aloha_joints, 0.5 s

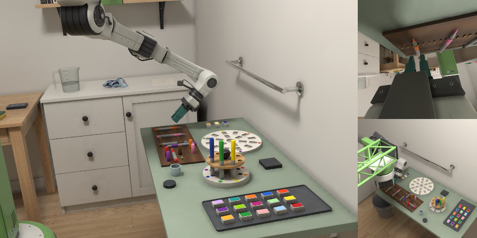R joints -60 72 116 47 -86 -103 10, 653 309 820, -71 2 -71, -3 -100 0, 16. Torso joints 488. Base. Camera 402 -1223 1334, 16 93 -32, 98 -19 -5
[-1.048, 1.249, 2.025, 0.817, -1.493, -1.796, 0.179, 0.17, 0.488, 0.000, 0.000, 0.000]

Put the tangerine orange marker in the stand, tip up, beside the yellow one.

[-1.005, 1.195, 2.021, 0.714, -1.467, -1.760, 0.218, 0.17, 0.488, 0.000, 0.000, 0.000]
